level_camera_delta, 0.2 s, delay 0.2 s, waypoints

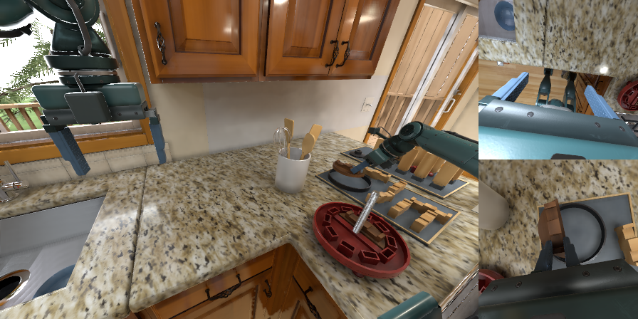R 472 339 544, -27 86 43, 84 0 54, 21. L -200 134 242, 0 100 0, 95 0 32, 110. Base. Camera 435, 0 48 88, 100 0 0

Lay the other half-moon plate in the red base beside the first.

R433468473500476501489 L500500500 B500500500
